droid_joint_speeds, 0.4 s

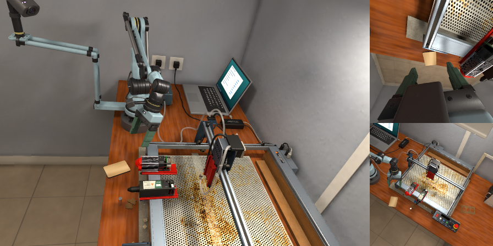R joints -16 -20 114 -19 85 -103, 271 3 136, 17 -29 -94, 87 50 0, 76. Camera 999 -31 752, -78 21 -58, 15 98 16

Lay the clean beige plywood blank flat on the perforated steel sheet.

[0.40, 0.96, 1.25, -0.22, -0.15, -0.19, 0.19]
